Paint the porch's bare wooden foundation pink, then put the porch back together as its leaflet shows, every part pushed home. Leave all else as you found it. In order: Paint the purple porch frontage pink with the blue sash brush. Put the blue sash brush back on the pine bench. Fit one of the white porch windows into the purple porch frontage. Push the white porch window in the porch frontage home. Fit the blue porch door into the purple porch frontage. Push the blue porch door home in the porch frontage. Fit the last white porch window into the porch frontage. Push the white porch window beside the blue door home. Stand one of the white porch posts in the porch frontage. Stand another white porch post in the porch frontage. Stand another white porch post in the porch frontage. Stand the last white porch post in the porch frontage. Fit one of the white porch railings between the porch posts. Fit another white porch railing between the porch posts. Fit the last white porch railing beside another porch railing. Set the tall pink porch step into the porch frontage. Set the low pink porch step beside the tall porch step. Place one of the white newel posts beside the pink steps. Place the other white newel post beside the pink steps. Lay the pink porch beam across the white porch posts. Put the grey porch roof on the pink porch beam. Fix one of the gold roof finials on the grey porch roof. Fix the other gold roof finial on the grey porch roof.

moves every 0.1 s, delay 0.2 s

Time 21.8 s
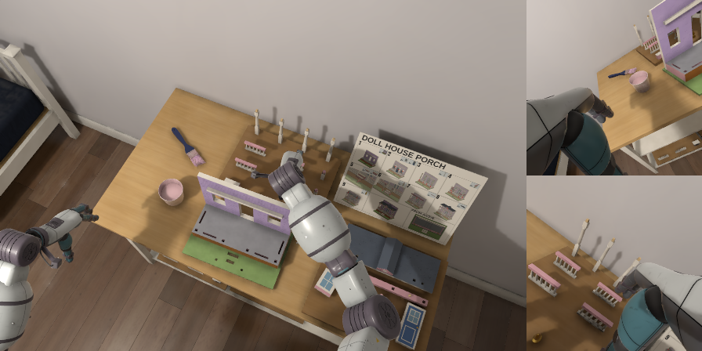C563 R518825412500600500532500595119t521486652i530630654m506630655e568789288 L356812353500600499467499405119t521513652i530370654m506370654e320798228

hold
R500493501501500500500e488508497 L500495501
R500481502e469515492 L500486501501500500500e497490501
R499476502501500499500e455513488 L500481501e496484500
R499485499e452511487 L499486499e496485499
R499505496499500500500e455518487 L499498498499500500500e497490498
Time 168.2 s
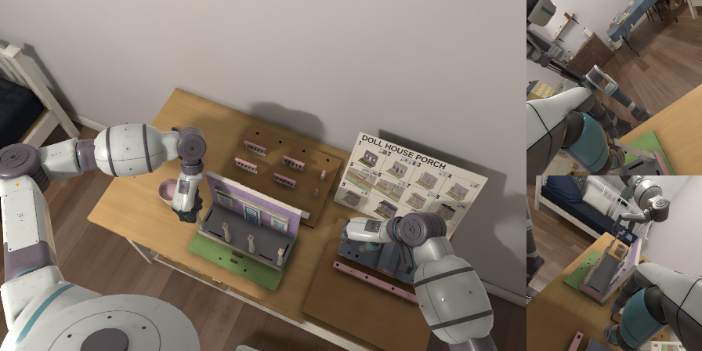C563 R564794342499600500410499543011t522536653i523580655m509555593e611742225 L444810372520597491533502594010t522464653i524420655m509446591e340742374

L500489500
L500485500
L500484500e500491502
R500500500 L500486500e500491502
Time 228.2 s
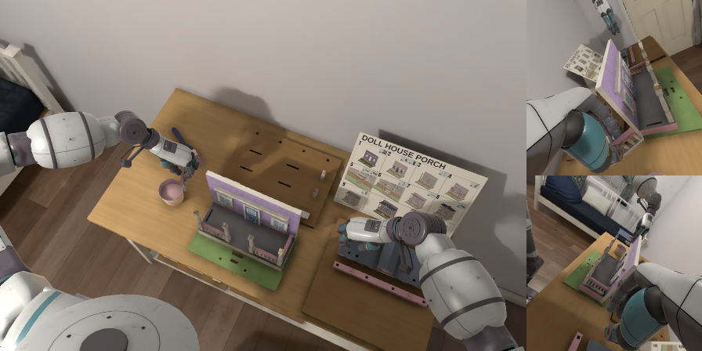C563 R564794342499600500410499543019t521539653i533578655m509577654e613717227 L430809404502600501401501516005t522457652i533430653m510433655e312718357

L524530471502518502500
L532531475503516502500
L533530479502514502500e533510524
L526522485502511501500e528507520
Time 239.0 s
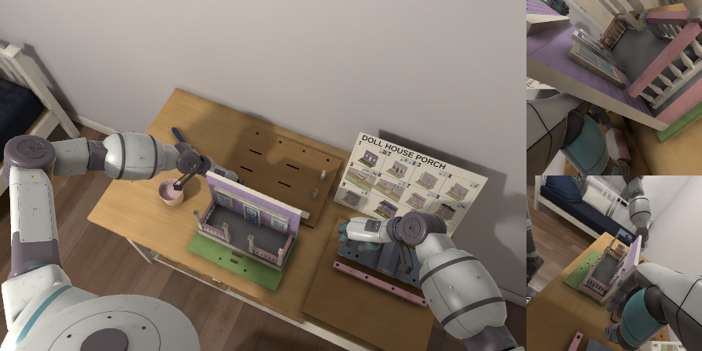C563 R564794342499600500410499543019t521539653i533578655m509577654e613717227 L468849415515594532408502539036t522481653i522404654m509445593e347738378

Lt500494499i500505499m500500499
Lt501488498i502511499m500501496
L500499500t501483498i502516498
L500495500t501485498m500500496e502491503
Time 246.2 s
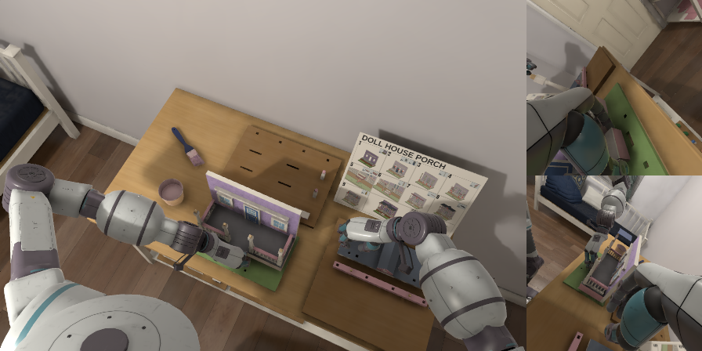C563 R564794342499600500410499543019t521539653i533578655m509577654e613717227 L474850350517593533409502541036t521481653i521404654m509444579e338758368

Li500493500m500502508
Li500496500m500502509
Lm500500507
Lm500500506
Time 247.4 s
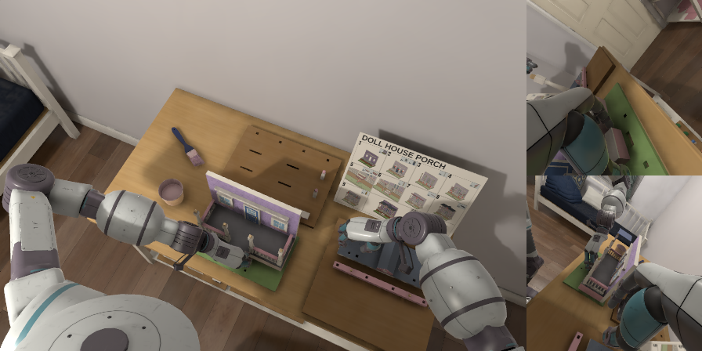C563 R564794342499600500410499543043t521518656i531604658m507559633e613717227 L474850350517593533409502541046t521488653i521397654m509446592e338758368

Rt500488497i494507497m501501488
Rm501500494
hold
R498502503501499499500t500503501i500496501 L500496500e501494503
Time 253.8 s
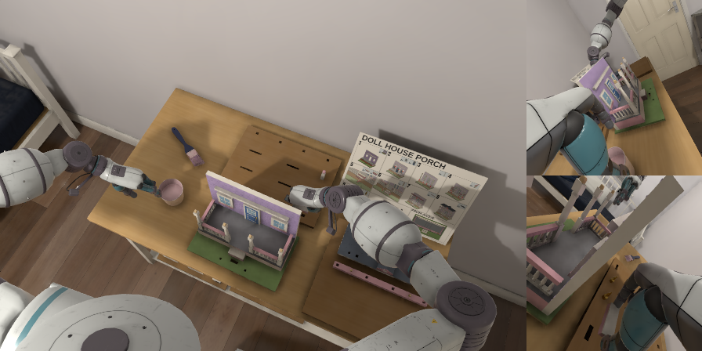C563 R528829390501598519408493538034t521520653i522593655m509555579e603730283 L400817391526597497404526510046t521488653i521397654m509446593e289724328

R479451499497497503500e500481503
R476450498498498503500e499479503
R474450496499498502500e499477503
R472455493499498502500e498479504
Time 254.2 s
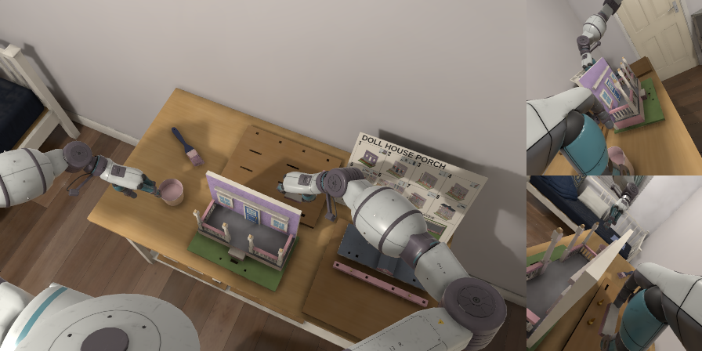C563 R519807390495599516407489534034t521520653i522593655m509555579e603721283 L400817391526597497404526510046t521488653i521397654m509446593e289723328

R470455492499499502500e498479504
R467455490499499502500e496476505
R465461486
R462465483
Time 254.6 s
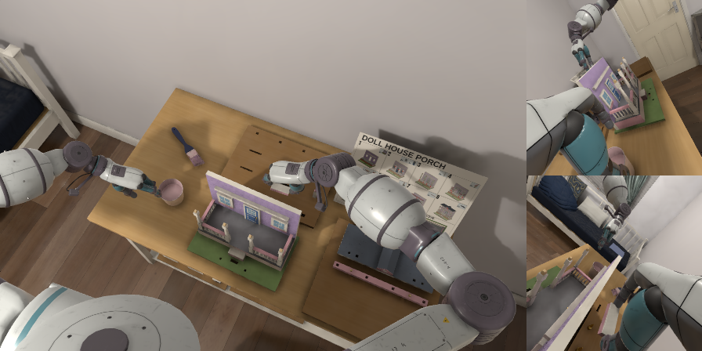C563 R507787387492599515406487533034t521520653i522593655m509555579e602711285 L400817391526597497404526510046t521488653i521397654m509446593e289724328

R460471479
R458481473e493477508
R458493469e492478509
R462510466500500500500e492484509
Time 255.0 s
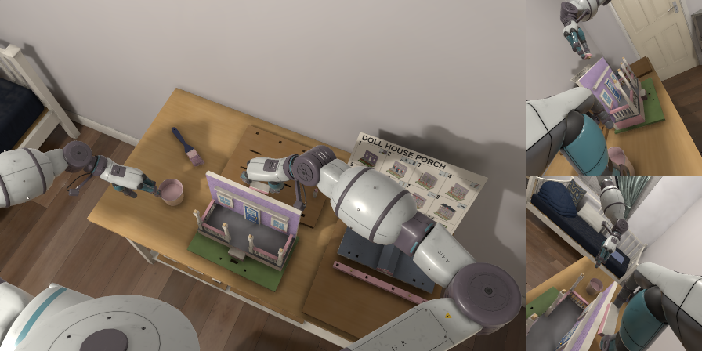C563 R488772377491599514406487532034t521520653i522593655m509555579e599701288 L400817391526597497404526510046t521488653i521397654m509446593e289724328

R468523466500501500500e492490510
R475535468500501499500e493497512
R481543471501501499500e494508514
R486547475501501499500
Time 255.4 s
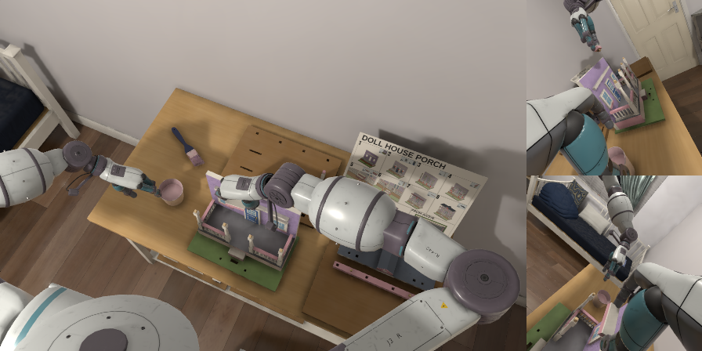C563 R475779364492599514406488533034t521520653i522593655m509555579e596696293 L400817391526597497404526510046t521488653i521397654m509446593e289724328

R491549477501501499500
R494550479501502498500
R496551481501502498500
R498553484502502498500
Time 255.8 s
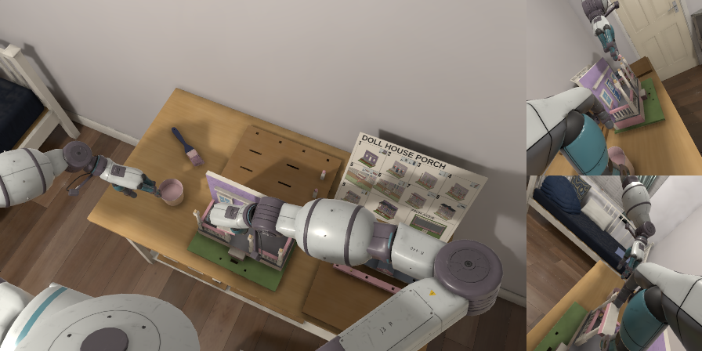C563 R470800353495599515407490535034t521520653i522593655m509555579e596711297 L400817391526597497404526510046t521488653i521397654m509446593e289724328

R499554486502502497500e500553496
R501554488502503496500e498551494
R502554490502504496500e497551492
R503553492503504496500e496550491
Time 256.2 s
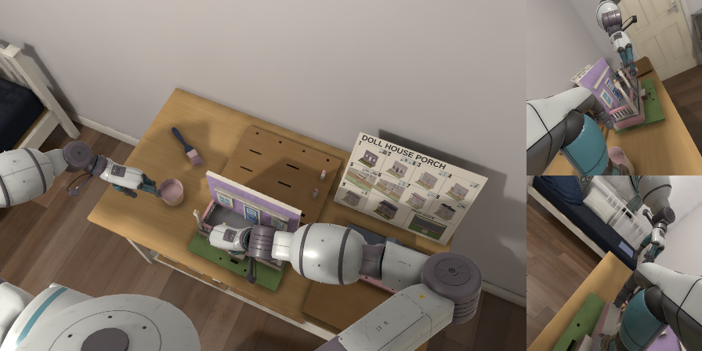C563 R469822347499599517408493538034t521520653i522593655m509555579e595733296 L400817391526597497404526510046t521488653i521397654m509446593e289723328

R504548495503504495500
R504536499503504495500
R502524501503503496500
R501512501
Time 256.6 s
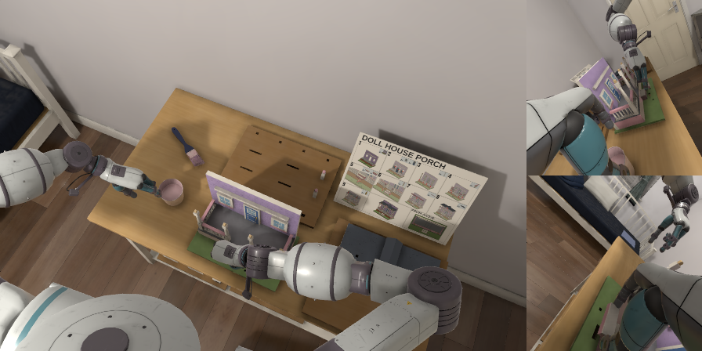C563 R470845344508598520410498544034t521520653i522593655m509555579e593751293 L400817391526597497404526510046t521488653i521397654m509446593e289724328

hold
hold
hold
R502501503
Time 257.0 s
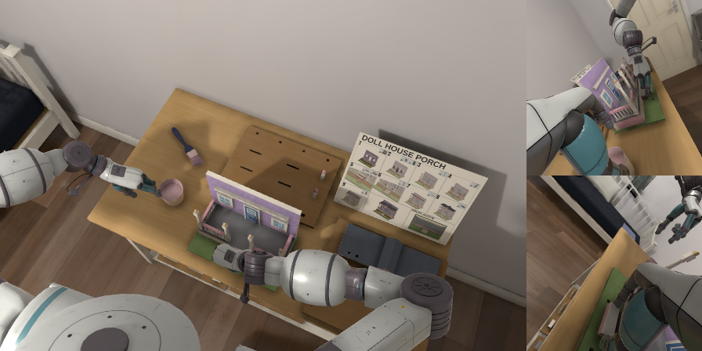C563 R471848345510597521411499545034t521520653i522593655m509555579e593755292 L400817391526597497404526510046t521488653i521397654m509446593e289724328

R503502506501501499500
R502503505
R500504501
R500503500
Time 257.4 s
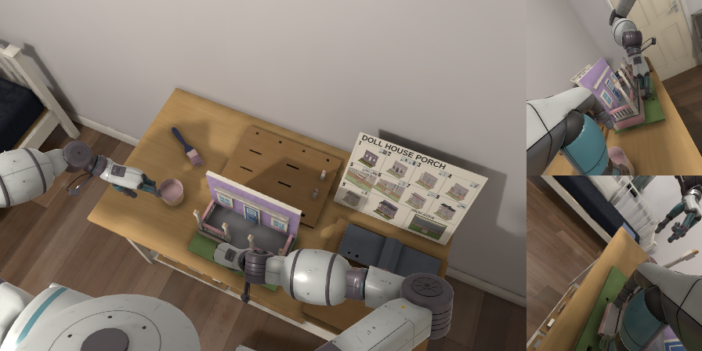C563 R472849346511597522411499546034t521520653i522593655m509555579e592755292 L400817391526597497404526510046t521488653i521397654m509446593e289724328

R500503500
R500503500
R500503500
R500502500
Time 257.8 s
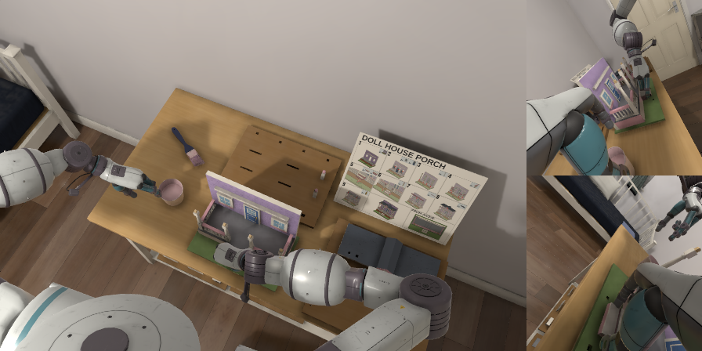C563 R472850346511597522411499546034t521520653i522593655m509555579e592756292 L400817391526597497404526510046t521488653i521397654m509446593e289724328

hold
hold
hold
R500501500499500500500
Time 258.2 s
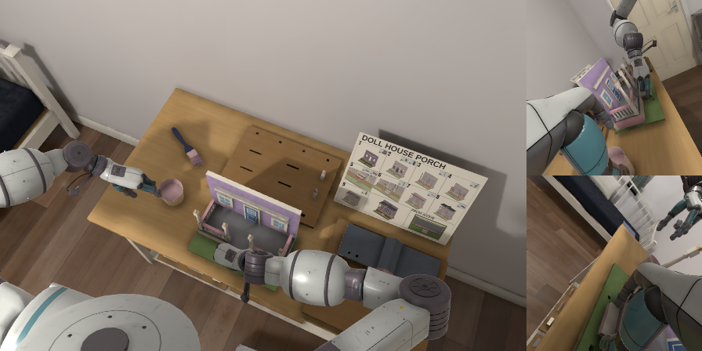C563 R471851346511597522411499546034t521520653i522593655m509555579e592757292 L400817391526597497404526510046t521488653i521397654m509446593e289724328

R500502500498500500500
R500503500
R500503500499501500500t501511499i501489499
R500502500t500504500i500496500
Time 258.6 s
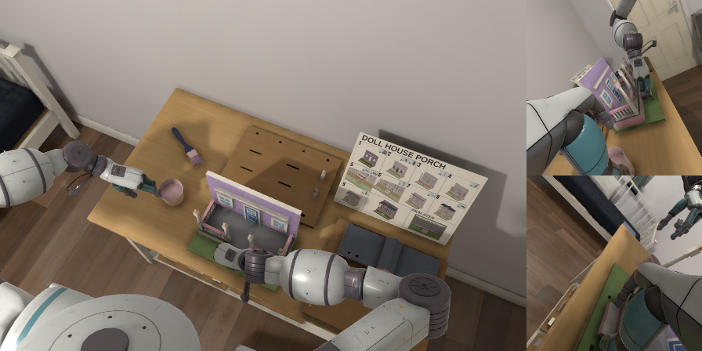C563 R472851346511597521411500546034t521520653i522593655m509555579e592756293 L400817391526597497404526510046t521488653i521397654m509446593e289724328

Rt500499500i500501500
hold
Ri500501500
Rt500499500i500501500
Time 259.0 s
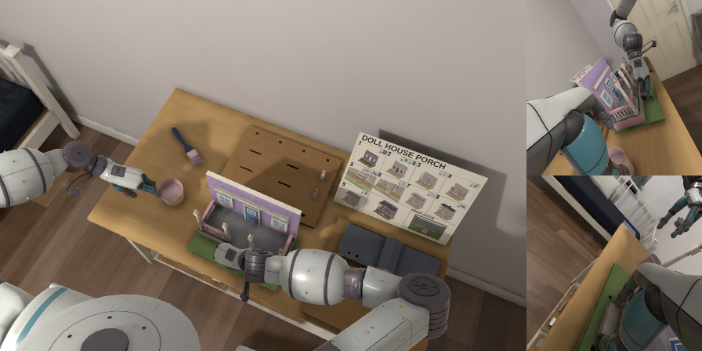C563 R471852346511597520411500546036t521518653i521594655m509555579e592756293 L400817391526597497404526510046t521488653i521397654m509446593e289724328

Rt500497500i500504500
Rt500493500i500509500m500499504
Ri500512500m500499508
Rt500497500i500511500m500499510
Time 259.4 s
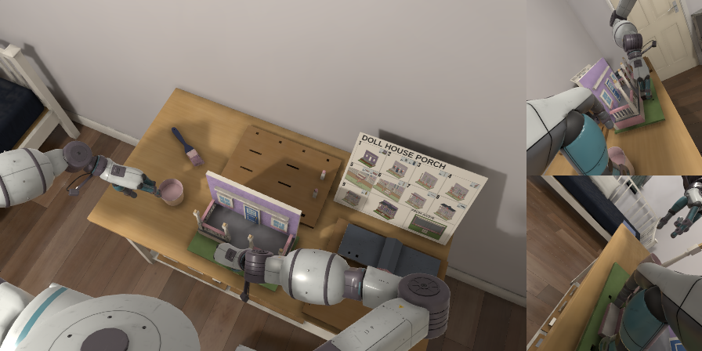C563 R472852346511597520411500546041t521515653i521597655m509555580e592756293 L400817391526597497404526510046t521488653i521397654m509446593e289724328

R500501500m500500508
Rt500501500i501504500m500500506
Rt501502500i501502500
Rt501507500i501494500m500500501
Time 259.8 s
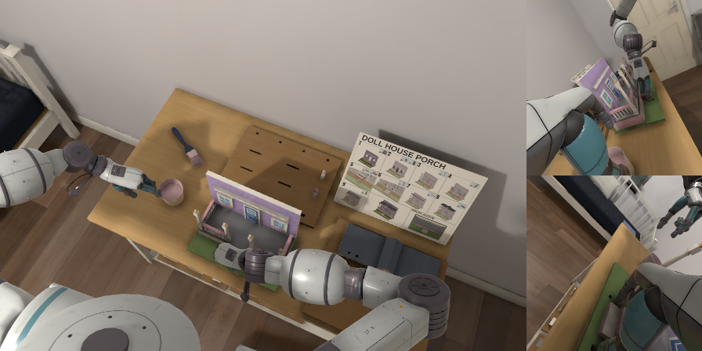C563 R472852346511597520411500546048t521512653i521607655m509554591e592757293 L400817391526597497404526510046t521488653i521397654m509446593e289724328

Rt501511499i501488500m500500497
Rt501514499i501484500m500500496
Rt500507499m500500496
Rt500494500i500503500m500500504
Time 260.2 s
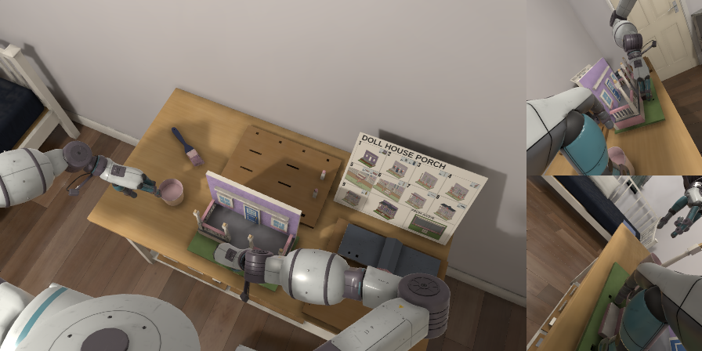C563 R471852346511597520411500546037t522519653i522600655m509554590e592756293 L400817391526597497404526510046t521488653i521397654m509446593e289724328

Rt500490501i499509500
Rt500490501i499510500
Rt500496500i500508500
R500498500t500501500i500505500
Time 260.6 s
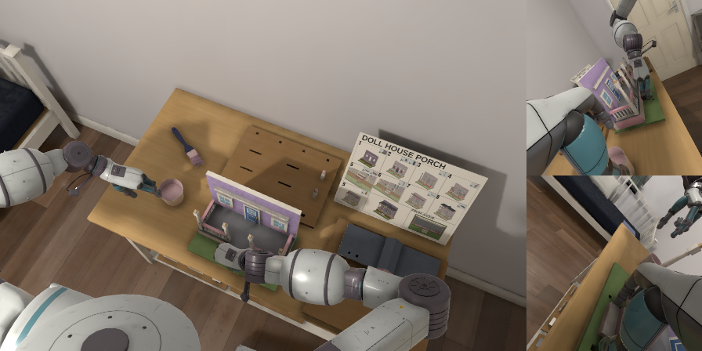C563 R472852346511597520411500546044t522513653i521601655m509554593e592757293 L400817391526597497404526510046t521488653i521397654m509446593e289724328

R500491500
R499482500t500501500i500499500e502485505
R497476500498500500500i500497500
R493470501497500501500t500502500i500498500
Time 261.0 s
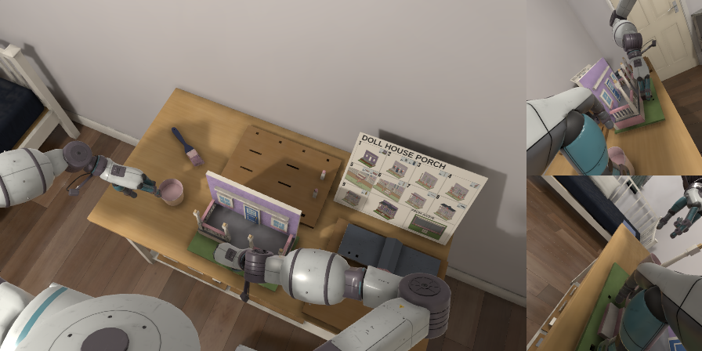C563 R472849346511597520411500546048t522513654i521607655m509554593e592754293 L400817391526597497404526510046t521488653i521397654m509446593e289724328

R487462502496500501500t500506500i500496500
R484454504495500501500t500509500i500493500
R484448507495500501500t500511500i500490500e493460524
R488446509496500501500t500510500i501490500e494455521
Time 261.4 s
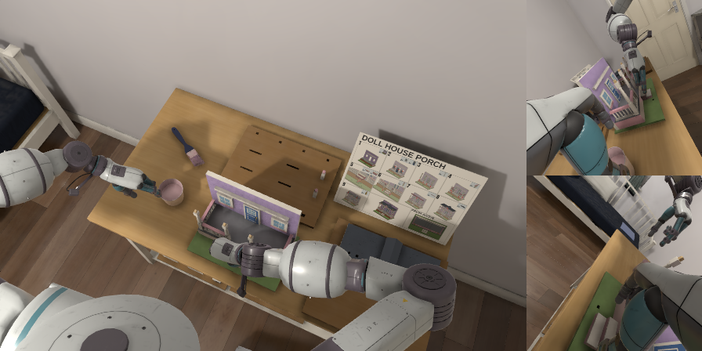C563 R468835346510598516411501546042t522516654i521603655m509554593e591743300 L400817391526597497404526510046t521488653i521397654m509446593e289724328

R494446512496500501500t500509500i501490500e496452515
R500447516496500501500t500508500i501489500
R506447520497500501500t500503500i501495500
R513450522497500501500t500499500i500499500
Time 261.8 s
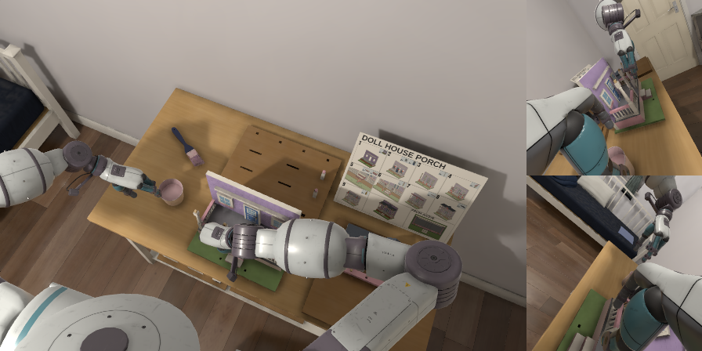C563 R464812350508599511411502546023t521528654i522590655m509554593e590724306 L400817391526597497404526510046t521488653i521397654m509446593e289724328

R520454525497500501500t500504499i500495499m500500499
R526460528497500501500t500502500i500497500
R532466531497501501500t500505499i500496499e508476483
R536473532497501501500t500499500i500501500m500500501e509485483
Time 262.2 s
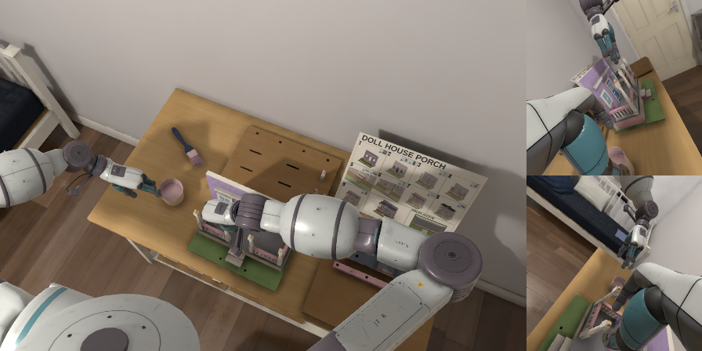C563 R470791360507600507411503546017t522532653i523584654m509554593e593708301 L400817391526597497404526510046t521488653i521397654m509446593e289724328

R541481533497500501500t500499500e509495484
R544491533e509504486
R545498532498501501500e508508488
R546505531e507512491
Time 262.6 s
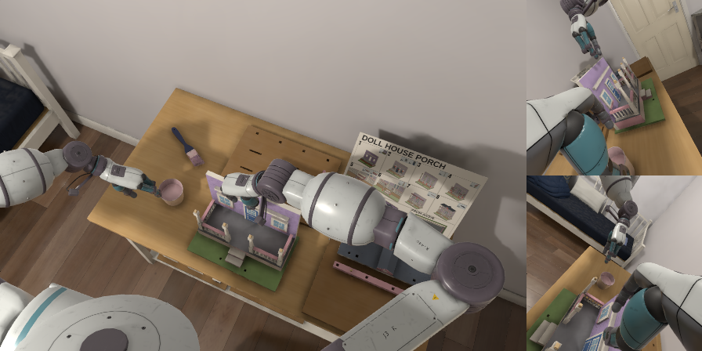C563 R486781373505600503411503546016t521533653i523584654m509554593e597705294 L400817391526597497404526510046t521488653i521397654m509446593e289724328

R546513529499501500500e505515493
R544519528499500500500e504517496
R542522527e502517498
R541530524499501500500e501520500
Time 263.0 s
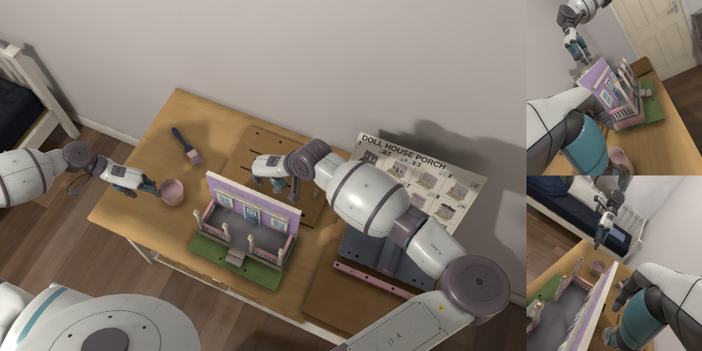C563 R508785388504600501412503547016t521533653i523584654m509554593e599711291 L400817392526597497404526510046t521488653i521397654m509446593e289723328

R539532523e500520500
R537536520500501501500e499522502
R535539519e498523504
R533541518e497524505
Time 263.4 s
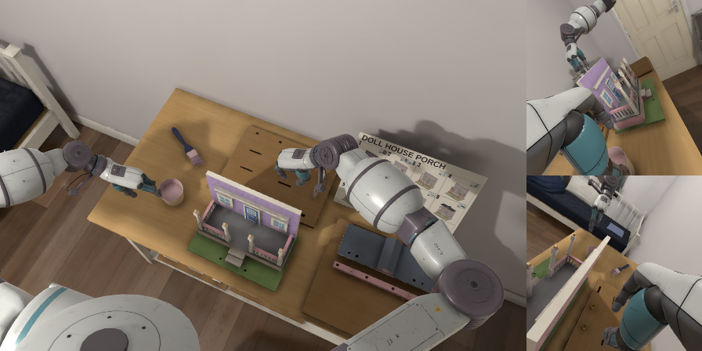C563 R525799398502600499412502547016t521533653i523584654m509554593e599720291 L400817391526597497404526510046t521488653i521397654m509446593e289723328

R530543516500500500500e495525506
R528545514500501500500e494525506
R524544512501501500500e493525506
R519540509e494523505
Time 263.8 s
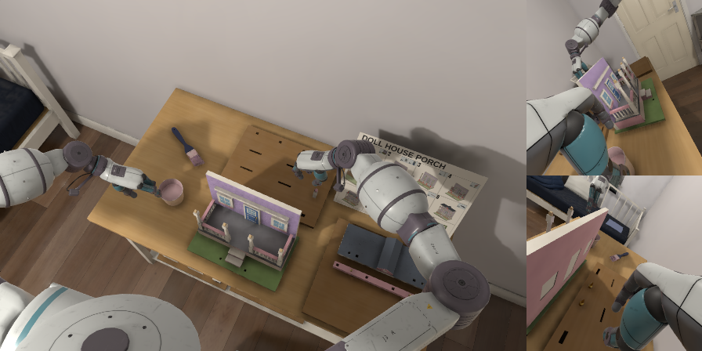C563 R537814404501600499412501547016t521533653i523584654m509554593e597731294 L400817391525597497404526510046t521488653i521397654m509446593e289724328

R512530505501501501500e495518503
R507519503
R503507502
hold
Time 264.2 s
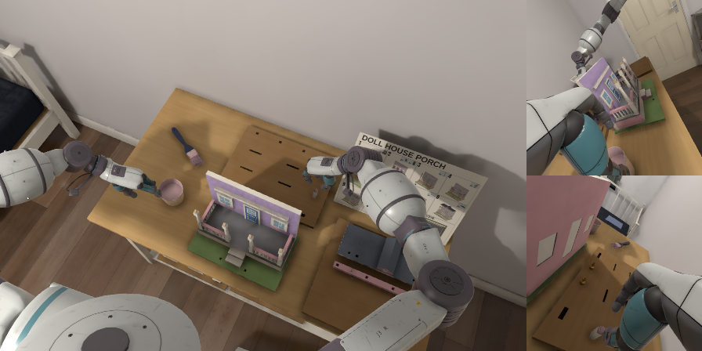C563 R544830408499600499413500549016t521533653i523584654m509554593e595739296 L400817392526597497404526510046t521488653i521397654m509446593e289724328

hold
hold
hold
R500509499
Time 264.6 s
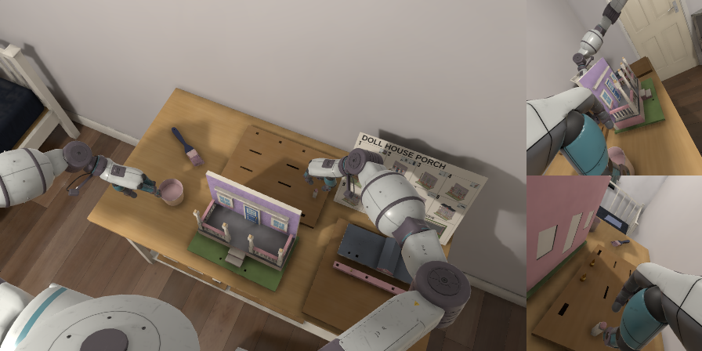C563 R544831408500600500413500549016t521533653i523584654m509554593e595740296 L400817391526597497404526510046t521488653i521397654m509446593e289723328

R500518500
R499525500
R499525501t500501500e495512503
R500523500t500504500i500497500e496509503
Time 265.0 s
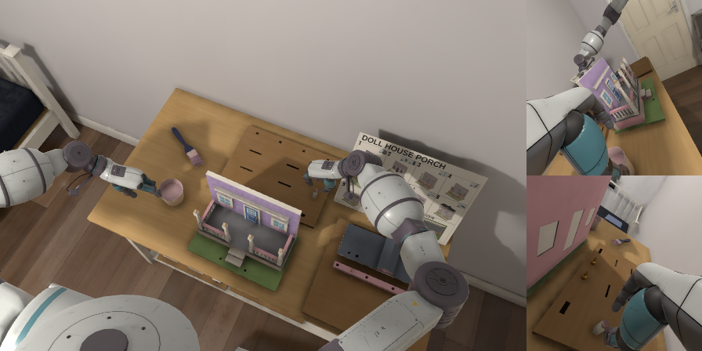C563 R544836408500600500413500549016t521533653i523584654m509554593e593744297 L400817391525597497404526510046t521488653i521397654m509446593e289724328

R501517500501501500500
R500509500i500497500
Ri500499500m500500499
Rt500506499i501495499m500500497
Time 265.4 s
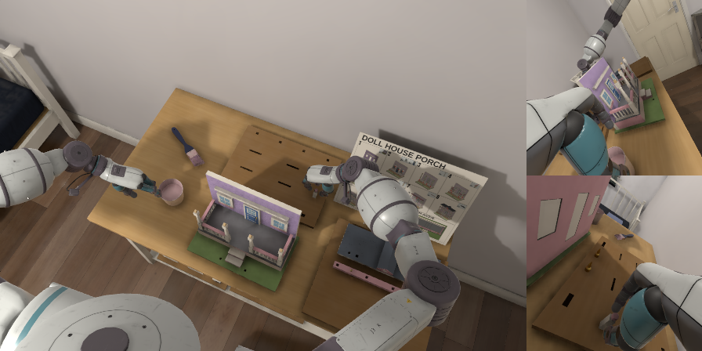C563 R544845408499600500413499549011t522536653i523581654m509554593e592747297 L400817391526597497404526510046t521488653i521397654m509446593e289724328

Rt500502500i500499500m500501500
Rt500503501i500498501
Rt500502501i500499501
Rt500504500i501496500
